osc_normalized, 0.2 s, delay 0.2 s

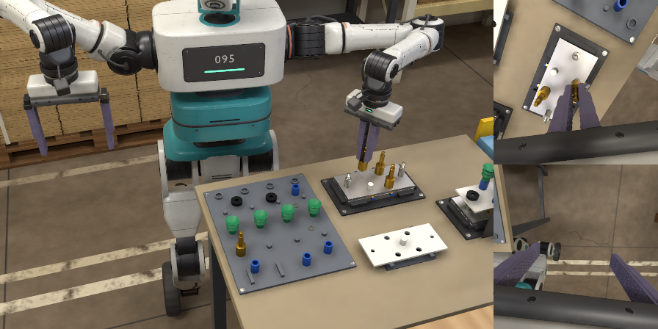R 370 -348 256, 0 0 -100, 0 -100 0, 128. L 310 337 96, 0 0 -100, -74 -67 0, 11. Base. Camera 1365 -159 991, -76 14 -64, 17 99 1

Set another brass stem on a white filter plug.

[0.000, 0.000, 0.000, 0.000, 0.000, 0.000, -1.00, -0.002, 0.001, -0.010, 0.000, 0.000, 0.000, 1.00, 0.000, 0.000, 0.000]
